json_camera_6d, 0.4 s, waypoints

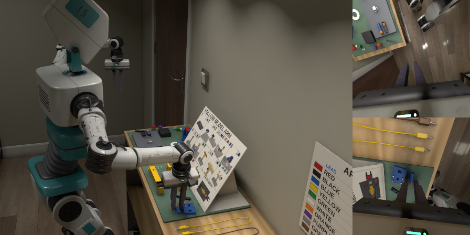R 3 340 1409, -8 83 55, -96 9 -27, 20. L -320 -154 2011, -3 91 40, -99 3 -14, 18. Base. Camera 1706, 3 -91 -40
{"right": {"position": [0.003, 0.340, 1.409], "rotation": [0.269, 0.544, -0.795, -0.960, 0.087, -0.265], "gripper": 0.020}, "left": {"position": [-0.320, -0.154, 2.011], "rotation": [0.143, 0.404, -0.904, -0.989, 0.034, -0.141], "gripper": 0.018}, "base": [0.000, 0.000, 0.000]}

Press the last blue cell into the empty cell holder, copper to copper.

{"right": {"position": [0.004, 0.334, 1.407], "rotation": [0.269, 0.544, -0.795, -0.960, 0.087, -0.265], "gripper": 0.000}, "left": {"position": [-0.320, -0.154, 2.011], "rotation": [0.143, 0.404, -0.904, -0.989, 0.034, -0.141], "gripper": 0.019}, "base": [0.000, 0.000, 0.000]}
